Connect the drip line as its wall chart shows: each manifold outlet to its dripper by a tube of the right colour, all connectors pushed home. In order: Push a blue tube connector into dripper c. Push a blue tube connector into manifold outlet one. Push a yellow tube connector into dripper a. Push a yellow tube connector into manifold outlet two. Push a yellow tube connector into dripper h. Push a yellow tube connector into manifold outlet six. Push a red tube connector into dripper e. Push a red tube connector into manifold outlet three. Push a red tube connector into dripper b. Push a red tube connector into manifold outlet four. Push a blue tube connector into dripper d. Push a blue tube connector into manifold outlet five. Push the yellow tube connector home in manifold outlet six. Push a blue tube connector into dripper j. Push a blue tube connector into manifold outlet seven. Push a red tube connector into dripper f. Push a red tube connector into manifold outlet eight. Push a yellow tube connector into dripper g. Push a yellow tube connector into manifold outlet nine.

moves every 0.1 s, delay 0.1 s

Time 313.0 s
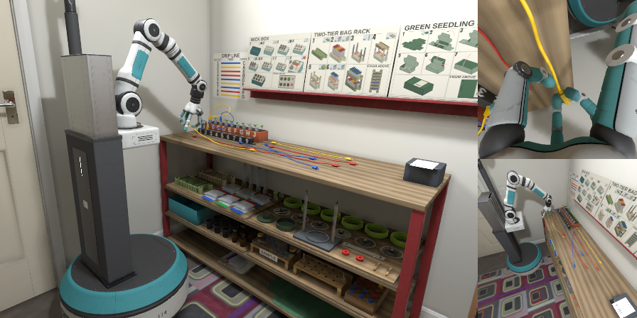C516 R422574695473596509409471530023t500481633i613463629m512515633r488515633l388464630e392453622

R462483496501491499500
R468480496501491496500
R478478496501491492500
R492478496502490485500
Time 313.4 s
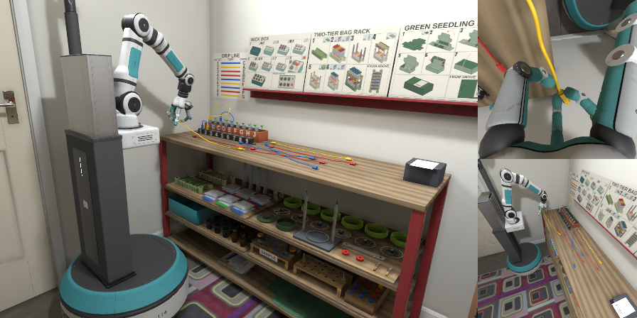C516 R408566694479597506404478517022t500481633i613463629m512515633r488515633l388464630e382449613

R505478496504491480500m482495490
R514477495506493477500
R523476496507495475500m482495489r515499494
R529475496509496474500
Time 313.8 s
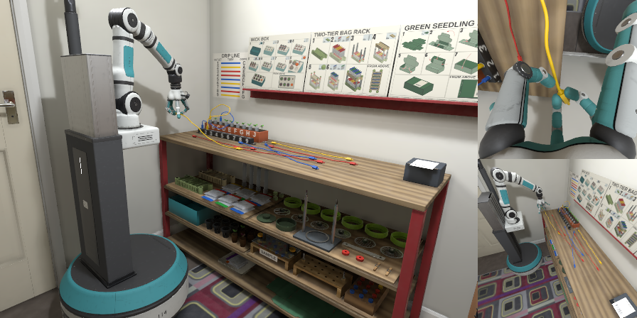C516 R414555693511599513401511506022t500481633i613464629m512515633r488515633l388464630e374447599

R536476496509496474500m482495489
R542475496509497474500
R547476498508498475500
R551478500506498476500r516499493
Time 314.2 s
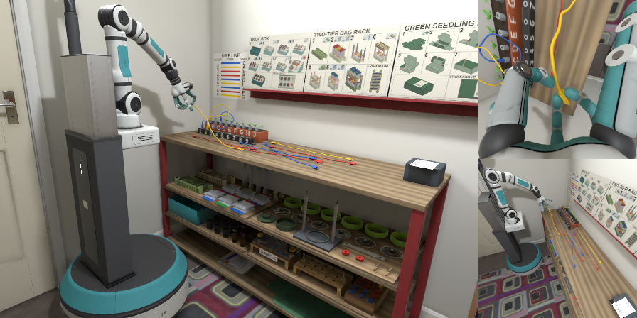C516 R433544692546585526412547504022t500481633i613464629m512515633r488515633l388464630e369447589

R555483501504499478500
R557487503502499479500m481495488
R558491506500499480500
R559497508498499482500
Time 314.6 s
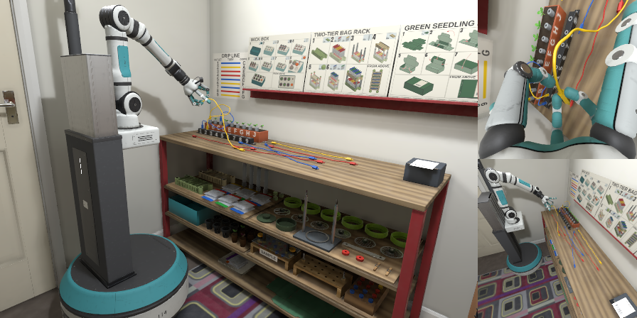C516 R457537694569567529430571503022t500481633i613464629m512515633r488515633l388464630e372447596

R559503509496498483500
R558507511494497483500r517499493
R557511513494497483500t500501499
R556516515494497483500m480495488
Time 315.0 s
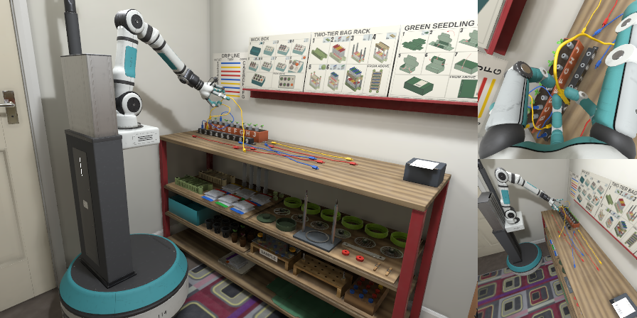C516 R483539699582551527449586494022t500481633i613464629m512515633r488515633l388464630e384449612

R555520516495495483500
R554523516496493483500
R552526516497492483500
R550528516498490483500r518499492
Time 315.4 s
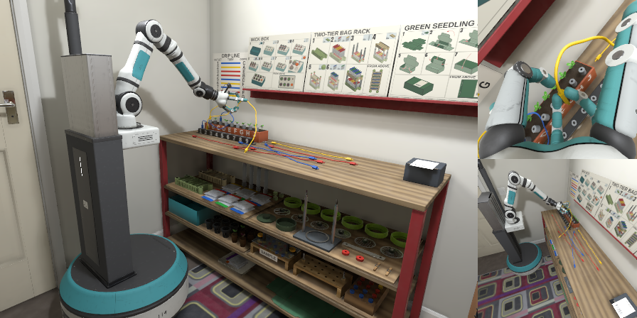C516 R506547707589533532471594483022t500482632i613464629m512515633r488515633l388464630e401458628

R543529515499490485500m480495487
R533528511501491489500
R522522507501494493500
R513515503501497496500
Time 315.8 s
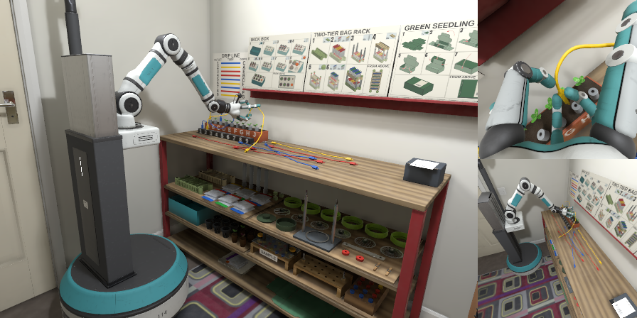C516 R520557713588519543489597479022t500482632i613464629m512515633r488515633l388464630e416470637

R506508500m479495487
hold
hold
Rr519499492
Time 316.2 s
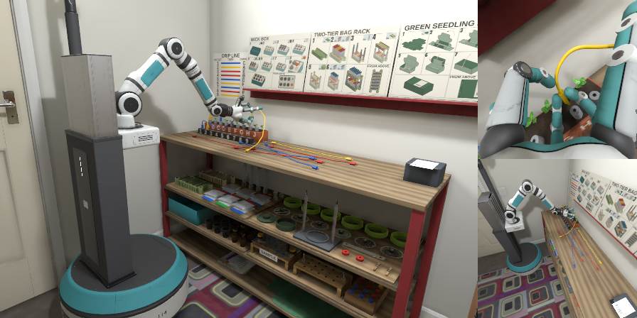C516 R522559713588517544491597480022t500482632i613464629m512515633r488515633l388464630e418472638

hold
R501501499
Rm479495486
hold
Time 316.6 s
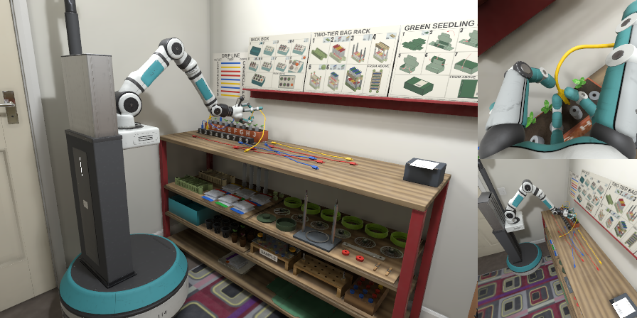C516 R522559713588517544491597480022t500482632i613464629m512515633r488515633l388464630e418472638

Rt500500501r519498491
hold
Rm478495486
Rt500500499r520499491
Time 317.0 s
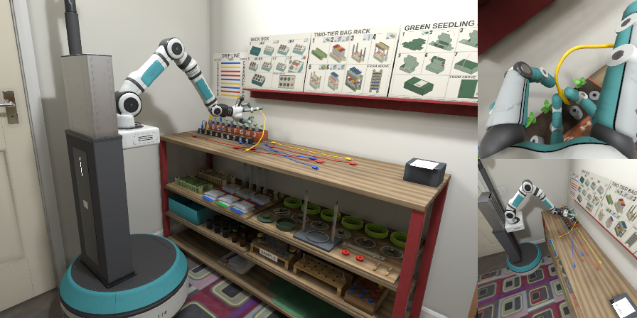C516 R522559713588517544491597480022t500481633i613464629m512515633r488515633l388464630e418472638

hold
R500503497
R499507497
R499511496
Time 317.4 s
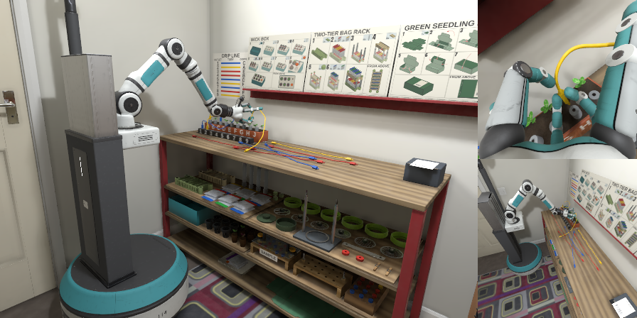C516 R522560713588517544491598480022t500481632i613464629m512515633r488515633l388464630e419473638

R499512496m478496485
R499511497
R500507498
R500505499m477496485r521499491
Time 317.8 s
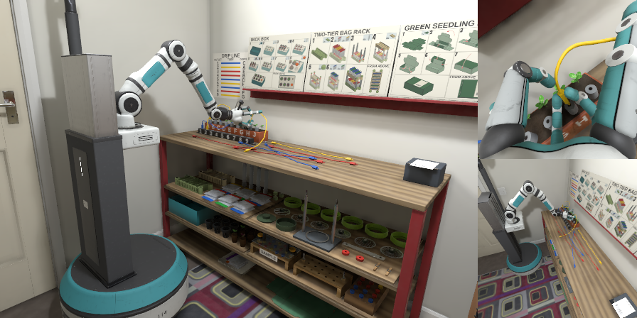C516 R521565712588517544491597480022t500481632i613464629m512515633r488515633l388464630e420475640

R500505498
R500504498
hold
Rt500501500r521499491
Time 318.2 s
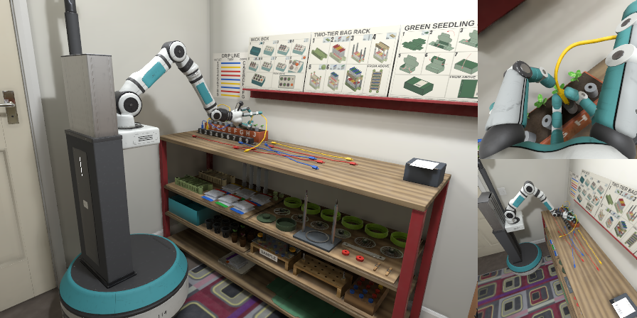C516 R521566712588517544491598480022t500481632i613464629m512515633r488515632l388464630e421475640

hold
hold
R499503498497500504500r521500491
R499503498494500508500
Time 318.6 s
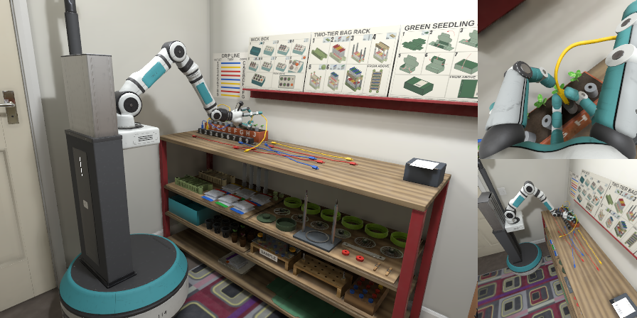C516 R521566712588519543489597478022t500481633i613464629m512515633r488514632l388464630e420475640

R499504498493500510500m476496485
R498506498493500510500
R498507498m476496484r522501491
R498507499498499503500
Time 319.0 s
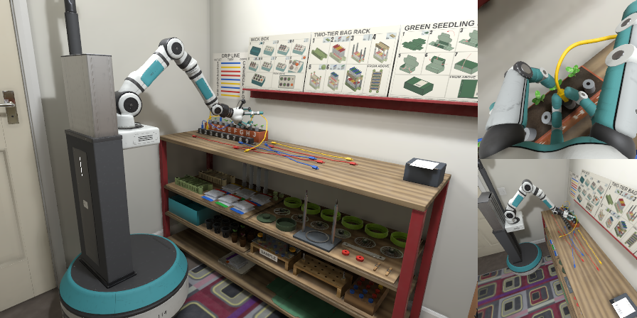C516 R521567712585533541478593471021t500482632i613464629m512515633r489513632l388464630e418472638

R500507499
R502507499r521503491
R501507497m474498485r521504492
R501507496
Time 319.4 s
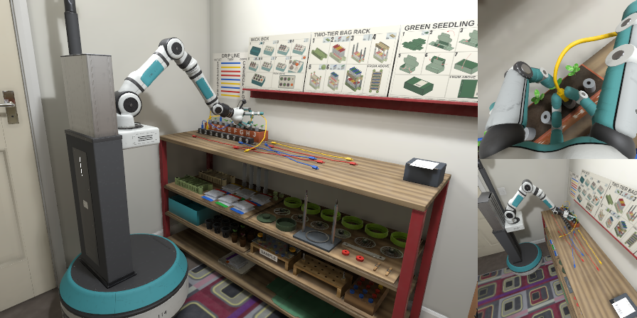C516 R521567712584534542478593470019t500482632i613464629m513513632r489512631l388464630e418472638

R500507497m474499485r521505493
Rr522506494
Rm474500486r522507494
Rr522508494
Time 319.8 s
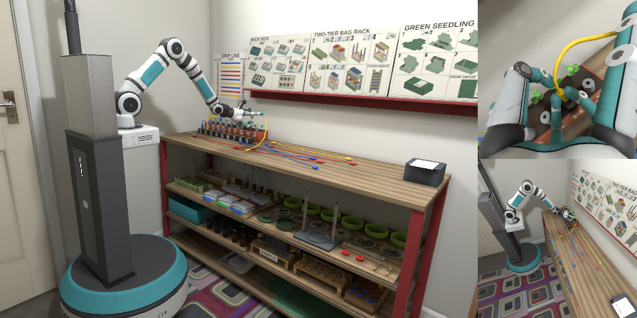C516 R521568712584534542478593470019t500482633i613464629m512513631r489512631l388464630e419472638

Rt500499500m473501486r522509495
hold
Rt500498500m473503486r522511495
R499505498t500494500m475507487r520515496
R499503498t500490500m478511488r517520496
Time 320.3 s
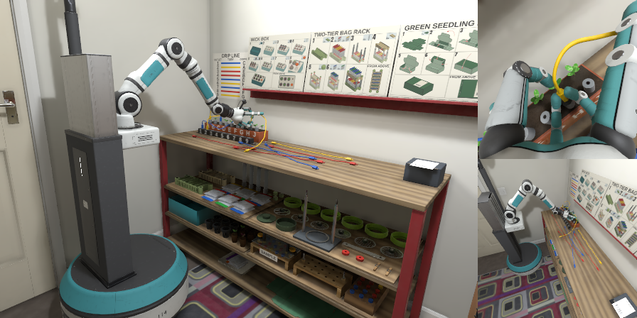C516 R521567712584534542478593470022t500479633i613464629m512514632r488513631l388464630e418472638

R499502498t500489500m481515489r514524496
R499503498m483515490r513524497
R499504497t500497500m484512491r513521498
R499506497m483510492r513518499
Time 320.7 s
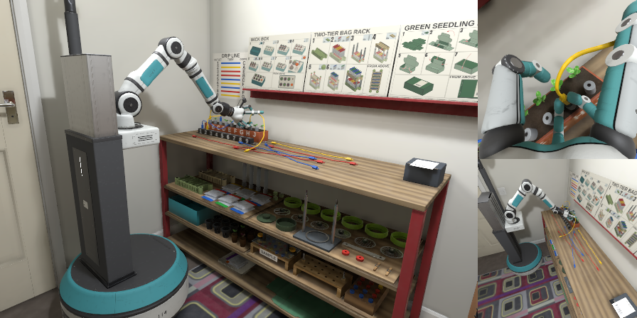C516 R522565713584534542478593470045t500469633i613464629m512527629r486527630l388464630e418471637

Rm486507494r514516499
R498507497m487506495r513513500
Rm487505496r512511500
R499506496m488504496r512509500
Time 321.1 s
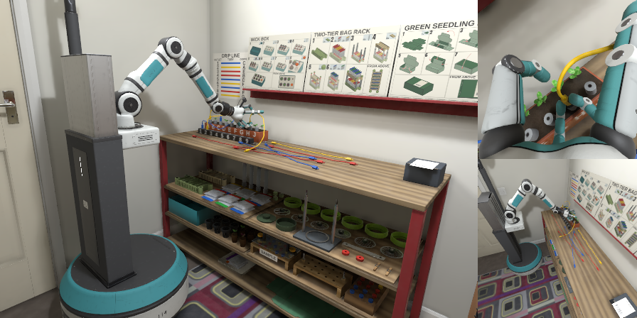C516 R522565713584534542478593470049t500469633i613464629m512529630r486532631l388464630e418471637

R499506496m488503497r511508501
Rm489502497r511507501
Rm490502498r510506501
Rm491501498r510505500
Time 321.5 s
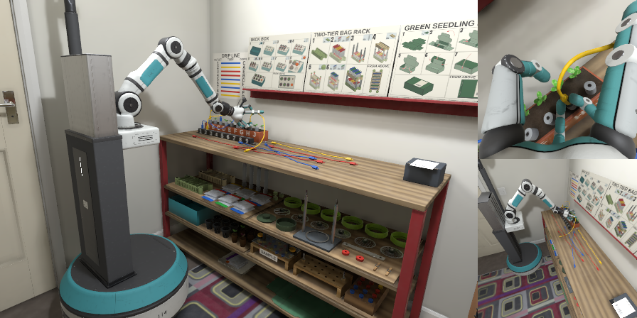C516 R521565713584534542477593470049t500469633i613464629m512530631r486531633l388464630e418471637

Rm491500498r509505500
Rm492499498r508505500
Rm493499498r507504500
Rm494499498
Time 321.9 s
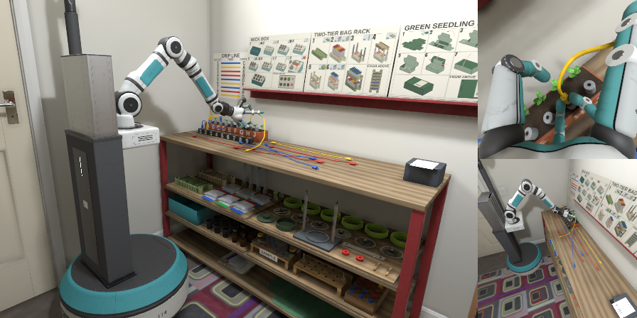C516 R521566713584534542477593470048t500469633i613464629m512530632r486529633l388464630e418471637

Rm494499498r506504500
Rm495498498r505503500
Rm496498498r504503500
Rm497498498
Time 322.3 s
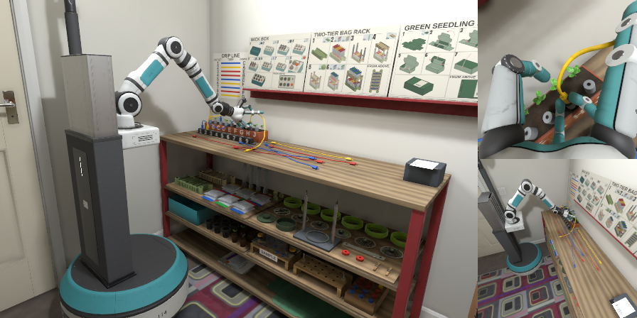C516 R521566712584534542477593470046t500469633i613464629m512528632r486528633l388464630e418471637

Rm498498499r503503500
Rr502503500
Rm499499499r501502500
Rm500499499r503503499
Rm501499500r502503499
Rm500501500
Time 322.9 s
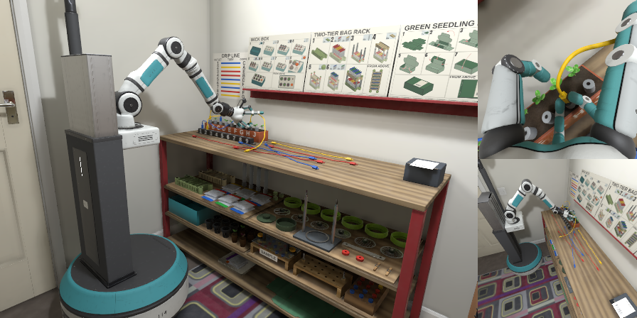C516 R521566712584535542477592470046t500469633i613464629m513526631r486528633l388464630e418471637

Rm501500501r502502500
Rr501501500
Rm502500501
Rm504499501
Rr501500500
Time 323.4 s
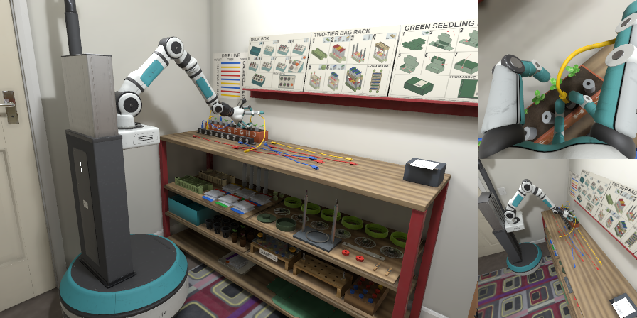C516 R521566712584534541477593470047t500469633i613464629m515526632r485529633l388464630e418471637

Rr500499500
Rr499499500
Rm501500500
Rr497498500
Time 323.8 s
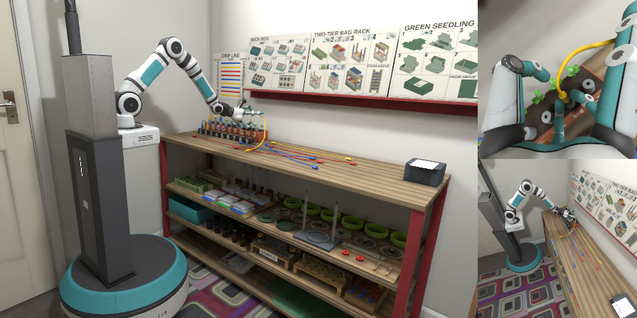C516 R521567712584535541477592470047t500469633i613464629m518525633r484528633l388464630e418471637

hold
hold
R501498498501501503500
R502495498501503508500
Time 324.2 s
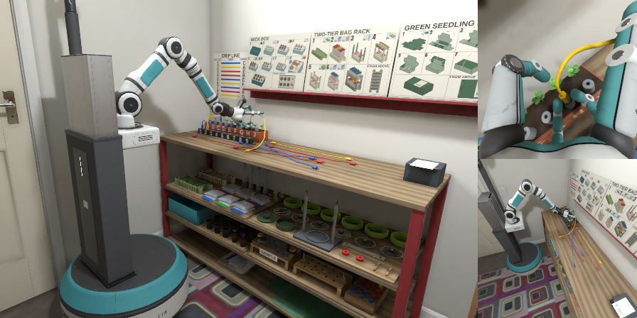C516 R521567712584535541476592470047t500469633i613464629m518525633r482526633l388464630e418471637

R504492498501504512500
R504491498502504515500
R503491498502504514500
R503493499501503511500t500501500m499499500r501498500
